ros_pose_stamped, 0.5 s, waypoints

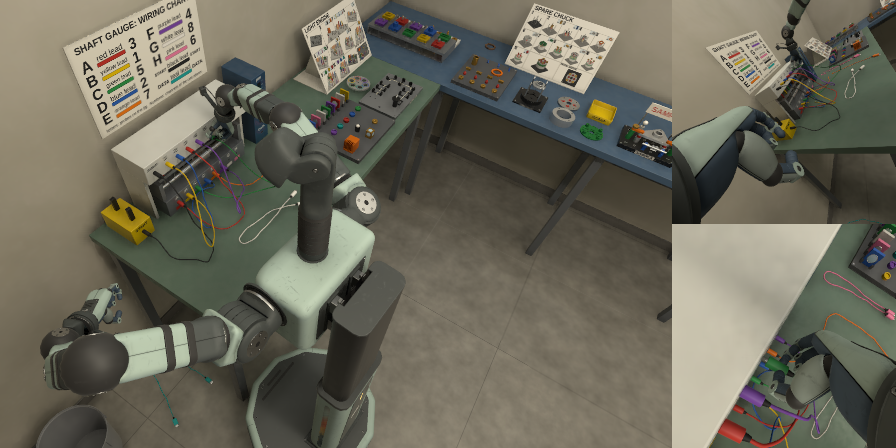R 685 -273 1078, 33 63 -71, -2 -74 -67, 2, tips 14 28 90, 16 48 92, 6 38 53, -8 36 47. L 393 301 1102, 5 -41 -91, -67 66 -34, 14, tips 14 -21 90, 14 -58 91, 6 -37 62, -8 -34 55. Base. Camera -255 452 2106, 31 -54 -79, -81 -59 8
right_pose: {position: {x: 0.6846, y: -0.2729, z: 1.0778}, orientation: {x: -0.921, y: 0.070, z: -0.152, w: 0.351}}
right_gripper: {position: 0.0023}
right_thumb: {thumb_x: 0.0135, thumb_y: 0.0279, thumb_z: 0.0902}
right_index: {index_x: 0.0163, index_y: 0.0479, index_z: 0.0916}
right_middle: {middle_x: 0.0056, middle_y: 0.0376, middle_z: 0.0529}
right_ring: {ring_x: -0.0083, ring_y: 0.0362, ring_z: 0.0467}
left_pose: {position: {x: 0.3934, y: 0.3013, z: 1.1020}, orientation: {x: 0.354, y: -0.911, z: 0.206, w: 0.055}}
left_gripper: {position: 0.0136}
left_thumb: {thumb_x: 0.0138, thumb_y: -0.0212, thumb_z: 0.0902}
left_index: {index_x: 0.0141, index_y: -0.0576, index_z: 0.0915}
left_middle: {middle_x: 0.0056, middle_y: -0.0370, middle_z: 0.0619}
left_ring: {ring_x: -0.0084, ring_y: -0.0336, ring_z: 0.0555}
base: {forward: 0.0000, left: 0.0000, turn_left: 0.000}

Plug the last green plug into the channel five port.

right_pose: {position: {x: 0.6953, y: -0.2698, z: 1.0809}, orientation: {x: -0.921, y: 0.070, z: -0.152, w: 0.352}}
right_gripper: {position: 0.0000}
right_thumb: {thumb_x: 0.0175, thumb_y: 0.0449, thumb_z: 0.0812}
right_index: {index_x: 0.0193, index_y: 0.0310, index_z: 0.0796}
right_middle: {middle_x: 0.0056, middle_y: 0.0377, middle_z: 0.0528}
right_ring: {ring_x: -0.0082, ring_y: 0.0358, ring_z: 0.0471}
left_pose: {position: {x: 0.3929, y: 0.3014, z: 1.1020}, orientation: {x: 0.354, y: -0.911, z: 0.206, w: 0.055}}
left_gripper: {position: 0.0134}
left_thumb: {thumb_x: 0.0139, thumb_y: -0.0213, thumb_z: 0.0903}
left_index: {index_x: 0.0143, index_y: -0.0583, index_z: 0.0914}
left_middle: {middle_x: 0.0056, middle_y: -0.0364, middle_z: 0.0616}
left_ring: {ring_x: -0.0086, ring_y: -0.0337, ring_z: 0.0557}
